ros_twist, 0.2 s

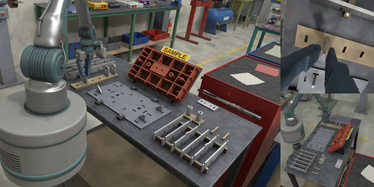R 476 168 68, 0 0 -100, 97 -26 0, 15. Base. Camera -545 -656 692, 80 36 -49, 47 -88 12

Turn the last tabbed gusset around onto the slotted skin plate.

twist: {linear: {x: 0.001, y: -0.003, z: -0.030}, angular: {x: 0.00, y: 0.00, z: 0.00}}
gripper: {position: 0.015}
cmd_vel: {linear: {x: 0.000, y: 0.000}, angular: {z: 0.00}}
